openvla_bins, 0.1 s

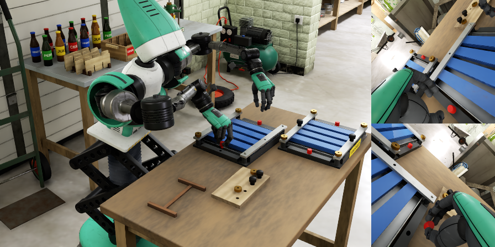R 135 66 1776, 3 90 44, 84 22 -51, 9, tips 15 35 123, 24 58 125, 7 59 125, -10 43 56, -22 42 51. L 312 -73 1984, 5 91 40, -44 -34 83, 34, tips 15 -22 124, 24 -71 125, 6 -71 125, -10 -40 66, -22 -39 60. Base. Camera 940, 0 -89 -45

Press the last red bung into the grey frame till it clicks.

128 131 134 128 128 128 0 128 128 128 128 128 128 128 128 128 128 128 128 128 128 128 128 128 128 128 128 128 90 128 128 128 128 128 128 128 128 128 128 128 128 128 128 128 128 128 128
